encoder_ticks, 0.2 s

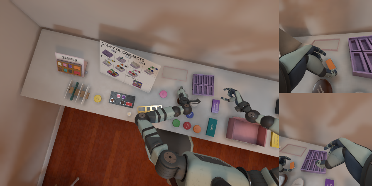R joints 128 37 27 124 1 26 -1, 508 -95 235, 10 66 -75, 99 -16 -1, 28, tips 13 11 104, 13 68 105, 5 36 63, -8 34 55. L joints 40 37 102 108 -5 78 -53, 506 105 50, 36 -35 -86, -71 -70 -1, 40, tips 12 -3 104, 12 -76 105, 6 -36 62, -8 -34 55. Torso joints 825. Base. Camera 278 388 1239, 12 3 -99, 22 -98 -1
3510,2469,2354,3457,2060,2345,2035,28,13,11,104,13,68,105,5,36,63,-8,34,55,2501,2471,3205,3273,1994,2934,1448,40,12,-3,104,12,-76,105,6,-36,62,-8,-34,55,825,0,0,2048

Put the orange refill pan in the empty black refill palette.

3510,2469,2354,3457,2059,2345,2034,28,13,11,104,13,67,105,5,36,63,-8,34,55,2508,2467,3183,3256,1983,2920,1457,40,13,-3,104,12,-76,105,6,-36,62,-9,-34,55,825,0,0,2048
